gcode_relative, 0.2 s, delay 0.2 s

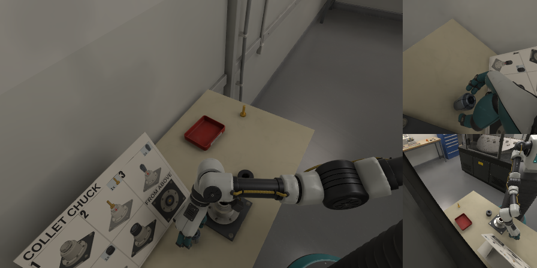R 645 -177 51, 0 0 -100, 64 77 0, 51, tips 14 14 124, 24 80 125, 6 80 126, -10 41 60, -22 41 54. Base. Camera 606 73 815, 1 -65 -76, -100 3 -3

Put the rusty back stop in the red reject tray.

G91 G1 X-0.3 Y-0.2 Z16.8 A-0.1 B-0.5 C-1.1 S51.1
M100 (little) -0.2 -0.1 1.1
